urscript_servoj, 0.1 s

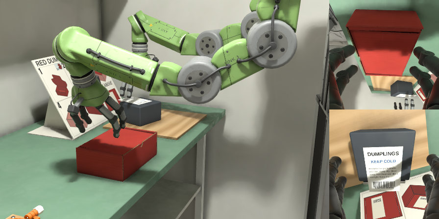R joints 21 10 47 51 130 136 47, 540 -374 129, 1 0 -100, 48 88 0, 126, tips 19 -74 147, 18 74 146, -18 74 146, -18 -74 146. L joints 2 3 44 62 143 152 -68, 514 113 140, -10 -41 -91, 98 -21 -2, 90, tips 18 53 147, 18 -53 147, -18 -53 146, -18 53 147. Torso joints 770. Base. Camera 126 1135 489, 20 -94 -27, -98 -21 1
servoj([0.3694, 0.1668, 0.8133, 0.8854, 2.2606, 2.3657, 0.8202]) # right
rq_move(0) # right
set_thumb([0.019, -0.074, 0.147]) # right
set_index([0.018, 0.074, 0.146]) # right
set_middle([-0.018, 0.074, 0.146]) # right
set_ring([-0.018, -0.074, 0.146]) # right
servoj([0.0421, 0.0597, 0.7702, 1.0776, 2.4957, 2.6551, -1.1816]) # left
rq_move(74) # left
set_thumb([0.018, 0.053, 0.147]) # left
set_index([0.018, -0.053, 0.147]) # left
set_middle([-0.018, -0.053, 0.146]) # left
set_ring([-0.018, 0.053, 0.147]) # left
set_torso([0.770])
set_base([0.000, 0.000, 0.0000])

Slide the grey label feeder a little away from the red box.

servoj([0.4026, 0.1078, 0.8564, 0.9133, 2.2299, 2.3991, 0.7964]) # right
set_thumb([0.019, -0.075, 0.147]) # right
servoj([0.0178, 0.0770, 0.7673, 1.0552, 2.4923, 2.6551, -1.2028]) # left
set_thumb([0.018, 0.052, 0.147]) # left
set_index([0.018, -0.052, 0.147]) # left
set_middle([-0.018, -0.052, 0.147]) # left
set_ring([-0.018, 0.052, 0.147]) # left
set_base([0.003, -0.010, 0.0353])
